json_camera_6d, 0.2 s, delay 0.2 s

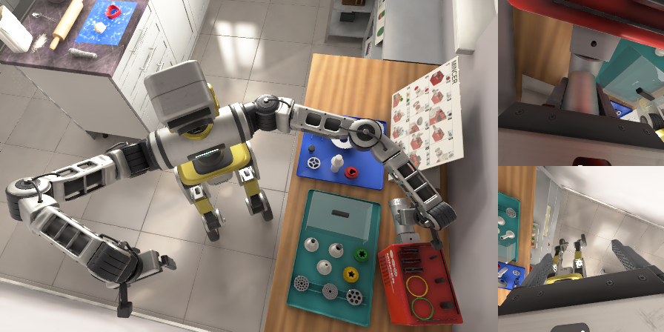R -249 271 802, 9 42 90, -94 34 -7, 110. L 520 167 1055, 7 17 98, -100 7 6, 48. Base. Camera 2076, -9 -42 -90
{"right": {"position": [-0.249, 0.271, 0.802], "rotation": [0.335, 0.843, -0.422, -0.938, 0.341, -0.065], "gripper": 0.110}, "left": {"position": [0.520, 0.167, 1.055], "rotation": [0.057, 0.984, -0.171, -0.996, 0.068, 0.059], "gripper": 0.048}, "base": [0.000, 0.000, 0.000]}

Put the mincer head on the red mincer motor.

{"right": {"position": [-0.249, 0.271, 0.802], "rotation": [0.335, 0.842, -0.422, -0.938, 0.341, -0.064], "gripper": 0.110}, "left": {"position": [0.519, 0.170, 1.051], "rotation": [0.053, 0.983, -0.177, -0.996, 0.064, 0.059], "gripper": 0.037}, "base": [0.000, 0.000, 0.000]}
